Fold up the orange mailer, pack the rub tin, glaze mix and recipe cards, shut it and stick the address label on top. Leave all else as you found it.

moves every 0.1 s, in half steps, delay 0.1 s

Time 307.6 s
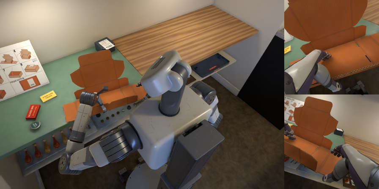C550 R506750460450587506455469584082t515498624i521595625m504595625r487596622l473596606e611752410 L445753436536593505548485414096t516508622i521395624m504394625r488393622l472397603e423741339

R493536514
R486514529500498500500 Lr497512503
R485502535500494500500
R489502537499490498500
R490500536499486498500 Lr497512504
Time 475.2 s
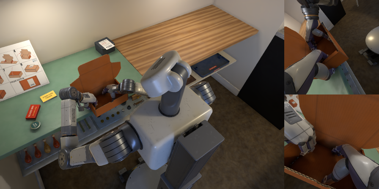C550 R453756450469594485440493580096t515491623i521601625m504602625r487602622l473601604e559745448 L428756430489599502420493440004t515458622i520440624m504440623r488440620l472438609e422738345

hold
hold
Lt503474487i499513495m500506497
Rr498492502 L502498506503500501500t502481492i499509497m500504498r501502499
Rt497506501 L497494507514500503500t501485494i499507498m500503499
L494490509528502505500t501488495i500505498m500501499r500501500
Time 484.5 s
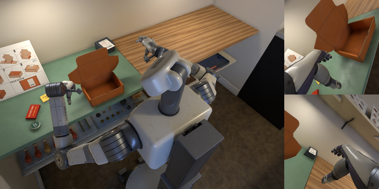C550 R504701508463577553457436563092t515493624i521600625m504601625r487601622l473597606e607717464 L404729433493599508503508400090t515506624i521401625m504400625r488401622l473401605e419735344

L465500470495464493500
L463502470495464493500
L459504468497464495500
L456504467498464497500
L448508466498462497500
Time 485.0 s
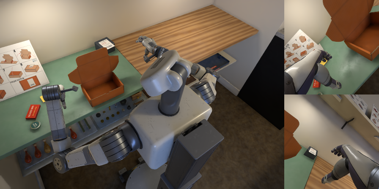C550 R504701508463577553457436563092t515493624i521600625m504601625r487601622l473597606e607717464 L394729425497600504536504407090t515506624i521401625m504400625r488401622l473401605e418735340

L441514463498462497500
L434522460499464498500
L430524458499464498500
L426526456497462499500
L427526457497464499500
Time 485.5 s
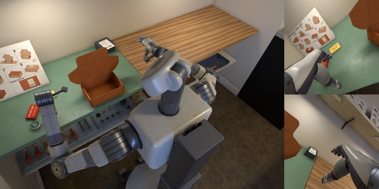C550 R504701508463577553457436563092t515493624i521600625m504601625r487601622l473597606e607717464 L378733414499600502566502425090t515506624i521401625m504400625r488401622l473401605e418736335

L425528457497464499500
L426528459498464501500
L431524460500466500500
L443520466500470500500
L465512480498482501500
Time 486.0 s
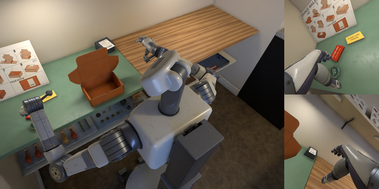C550 R504701508463577553457436563092t515493624i521600625m504601625r487601622l473597606e607717464 L358740403500600500587500450090t515506624i521401625m504400625r488401622l473401605e418735331

L488504493498494501500
hold
hold
hold
hold
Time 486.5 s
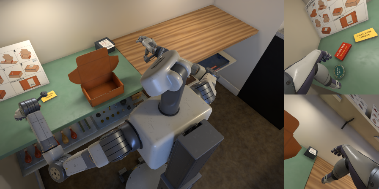C550 R504701508463577553457436563092t515493624i521600625m504601625r487601622l473597606e607717464 L354742400500600500591500458090t515506624i521401625m504400625r488401622l473401605e417735331

L502496499
L503496498
hold
hold
L500504500
L496524498
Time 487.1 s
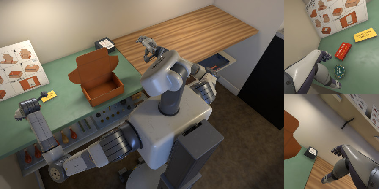C550 R504701508463577553457436563092t515493624i521600625m504601625r487601622l473597606e607717464 L354741400500600500591500458090t515506624i521401625m504400625r488401622l473401605e417735331

L493546497
L493556497
L496556498
L499550498
L500540500
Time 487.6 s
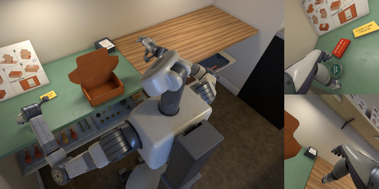C550 R504701508463577553457436563092t515493624i521600625m504601625r487601622l473597606e607717464 L353752399500600500591500458090t515506624i521401625m504400625r488401622l473401605e421738329

L500524500
hold
hold
Lt500494500i500507500m500507500r500505500l500505502
Lt500488500i500513500m500513500r500511500l500510504
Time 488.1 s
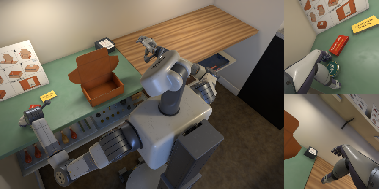C550 R504701508463577553457436563092t515493624i521600625m504601625r487601622l473597606e607717464 L353757399500600500591500458089t515505624i521402625m504401625r488401622l473402605e422740328

Lt500488500i500513500r500511500l500512503
Lt500489500i500513500m500513501r500511500l499513501
Lt500488500i500513500m500512501r500511500
Lt500489500i500512500m500512500r500511500
Lt500490500i500505500m500511500r500510500
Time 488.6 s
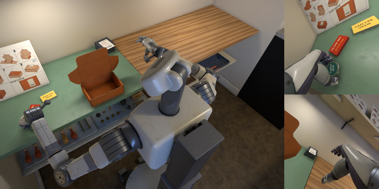C550 R504701508463577553457436563092t515493624i521600625m504601625r487601622l473597606e607717464 L353757399500600500591500458053t515489625i521422625m504419625r488419622l473422610e422740328

Lt501494500m500498500r500504500l500501500
Lt501484498i500508499m500497500
Lt502477496i500512498m500499499
L500504500m500503499l500501500
Lt502477496i499518497m500508499r500504499l500505500
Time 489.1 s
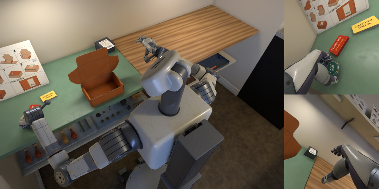C550 R504701508463577553457436563092t515493624i521600625m504601625r487601622l473597606e607717464 L353757399500600500591500458049t514485624i521421626m504421625r488425622l473422609e422740328

hold
Lm500507499
Lt503477496
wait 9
L500500500
L500476500
L500450500
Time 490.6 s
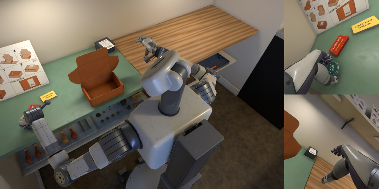C550 R504701508463577553457436563092t515493624i521600625m504601625r487601622l473597606e607717464 L353757399500600500591500458048t515485624i521422626m504422625r488429621l473427609e422740328

L498434501
L500438500
L500460500
L500486500
hold
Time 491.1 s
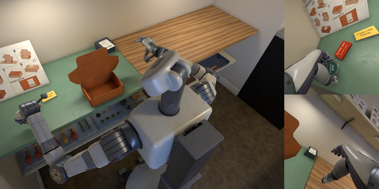C550 R504701508463577553457436563092t515493624i521600625m504601625r487601622l473597606e607717464 L353744399500600500591500458048t515485624i521422626m504422625r488429621l473427609e418735330

hold
L527490518500508500500
L555478538500518500500
L577470552500524500500
L584466556500526500500
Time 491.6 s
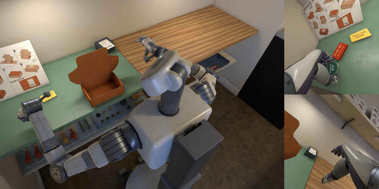C550 R504701508464577553457436563092t515493624i521600625m504601625r487601622l473597606e607717464 L359742403500600500588500452048t515485624i521422626m504422625r488429621l473427609e418736332

L588464561500526500500
L588466561500526500500
L589468560501526497500
L589470560501526497500
L588474561500524500500
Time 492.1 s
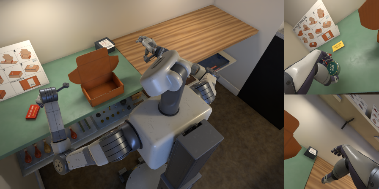C550 R504701508464577553457436563092t515493624i521600625m504601625r487601622l473597606e607717464 L382733419500600500574500433048t515485624i521422626m504422625r488429621l473427609e419736341

L586480562500520500500
L588488566500516500500
L588494566499512498500
L588498566501510497500
L588500566502508499500
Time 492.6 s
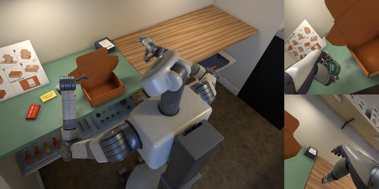C550 R504701508464577553457436563092t515493624i521600625m504601625r487601622l473597606e607717464 L405728436500600499561500421048t515485624i521422626m504422625r488429621l473427609e423736356

L588504566502508499500
L585508568500506500500
L572530567500506500500
L557556565e519504521
L535584548e510512493
